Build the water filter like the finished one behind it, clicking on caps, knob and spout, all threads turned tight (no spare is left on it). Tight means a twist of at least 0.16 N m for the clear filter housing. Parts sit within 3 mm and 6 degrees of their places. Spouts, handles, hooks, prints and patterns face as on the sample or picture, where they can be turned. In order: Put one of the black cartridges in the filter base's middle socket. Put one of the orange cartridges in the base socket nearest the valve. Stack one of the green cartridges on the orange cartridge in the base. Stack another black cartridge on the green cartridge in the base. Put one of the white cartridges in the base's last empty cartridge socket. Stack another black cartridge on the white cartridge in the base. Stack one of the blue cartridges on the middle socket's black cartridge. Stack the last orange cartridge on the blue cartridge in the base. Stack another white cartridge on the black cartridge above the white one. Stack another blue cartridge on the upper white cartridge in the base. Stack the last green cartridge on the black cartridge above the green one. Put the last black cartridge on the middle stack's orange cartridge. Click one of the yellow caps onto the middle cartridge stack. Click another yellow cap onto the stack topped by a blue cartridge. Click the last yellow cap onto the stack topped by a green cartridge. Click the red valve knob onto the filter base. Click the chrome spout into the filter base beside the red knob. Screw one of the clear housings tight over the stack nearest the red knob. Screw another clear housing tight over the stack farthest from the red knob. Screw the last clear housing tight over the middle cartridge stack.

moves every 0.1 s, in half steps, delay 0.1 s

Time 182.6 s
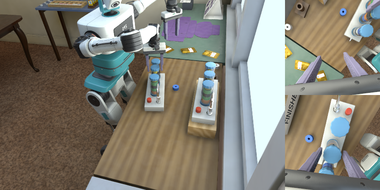C542 R506699531500600500401500489069e481612462 L536673586500600500412500452074e527620659

R500500500500398500500
R500500500500400500500
R500500500501406498500
R500500500500442500500
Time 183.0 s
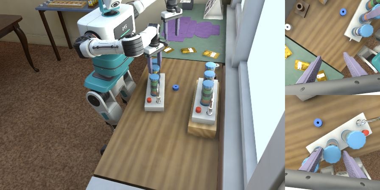C542 R506699531500600500436500423069e481617461 L536673586500600500412500452074e527620659

R500500500498480499500
R500500500
R500500500500500500460
R500500500500500500460
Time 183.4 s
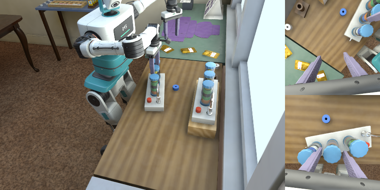C542 R506699531500600500458500409069e481618460 L536673586500600500412500452074e527620659

R500500500500500500460
R500500500500500500460
R499500497500500500490
R499500497500500500490
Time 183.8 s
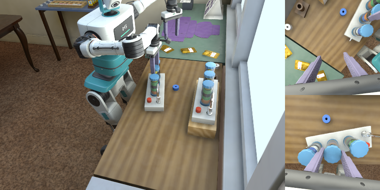C542 R506699531500600500459500409054e481618460 L536673586500600500412500452074e527620659

R499500497500508500490
R499500497500544500500e498486504
R499500497500582500500
R499500497499600502500
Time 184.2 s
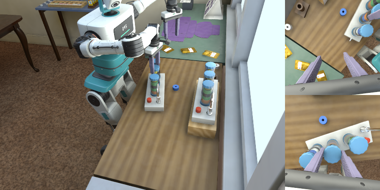C542 R506699531501600500440500420054e481617461 L536673586500600500412500452074e527620659

R499500497499604502500
R499500497499604502500
R499500497499604502500e496478507
R499500497499606502500
